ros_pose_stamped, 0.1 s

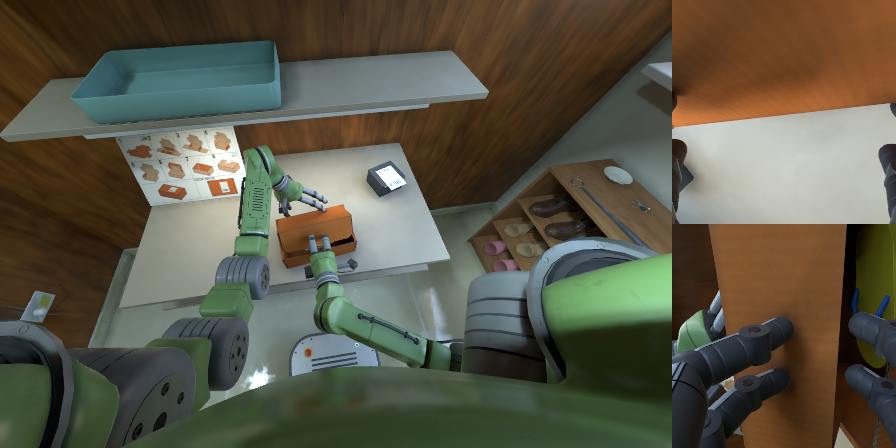R 423 -1 160, 95 7 -30, -30 -2 -95, 33, tips 18 -1 144, 18 48 147, -18 49 146, -18 -4 144. L 577 32 109, -2 -38 -92, 21 90 -38, 126, tips 19 73 147, 18 -74 147, -18 -74 147, -18 74 147. Base. Camera 99 -11 779, 51 -7 -86, -14 -99 0
right_pose: {position: {x: 0.4227, y: -0.0007, z: 0.1598}, orientation: {x: -0.591, y: 0.548, z: -0.402, w: 0.435}}
right_gripper: {position: 0.0332}
right_thumb: {thumb_x: 0.0184, thumb_y: -0.0013, thumb_z: 0.1437}
right_index: {index_x: 0.0184, index_y: 0.0479, index_z: 0.1474}
right_middle: {middle_x: -0.0184, middle_y: 0.0490, middle_z: 0.1458}
right_ring: {ring_x: -0.0184, ring_y: -0.0039, ring_z: 0.1436}
left_pose: {position: {x: 0.5774, y: 0.0324, z: 0.1091}, orientation: {x: 0.103, y: 0.975, z: -0.195, w: 0.012}}
left_gripper: {position: 0.1261}
left_thumb: {thumb_x: 0.0187, thumb_y: 0.0732, thumb_z: 0.1470}
left_index: {index_x: 0.0184, index_y: -0.0736, index_z: 0.1468}
left_middle: {middle_x: -0.0184, middle_y: -0.0741, middle_z: 0.1470}
left_ring: {ring_x: -0.0184, ring_y: 0.0740, ring_z: 0.1467}
base: {forward: 0.0000, left: 0.0000, turn_left: 0.000}

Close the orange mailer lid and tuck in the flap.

right_pose: {position: {x: 0.4244, y: -0.0017, z: 0.1559}, orientation: {x: -0.606, y: 0.563, z: -0.383, w: 0.412}}
right_gripper: {position: 0.0331}
right_thumb: {thumb_x: 0.0183, thumb_y: -0.0008, thumb_z: 0.1439}
right_index: {index_x: 0.0184, index_y: 0.0475, index_z: 0.1469}
right_middle: {middle_x: -0.0184, middle_y: 0.0492, middle_z: 0.1457}
right_ring: {ring_x: -0.0184, ring_y: -0.0023, ring_z: 0.1438}
left_pose: {position: {x: 0.5767, y: 0.0331, z: 0.1085}, orientation: {x: 0.104, y: 0.975, z: -0.195, w: 0.011}}
left_thumb: {thumb_x: 0.0195, thumb_y: 0.0742, thumb_z: 0.1466}
left_index: {index_x: 0.0184, index_y: -0.0741, index_z: 0.1470}
left_middle: {middle_x: -0.0184, middle_y: -0.0734, middle_z: 0.1471}
base: {forward: -0.0001, left: 0.0000, turn_left: 0.000}
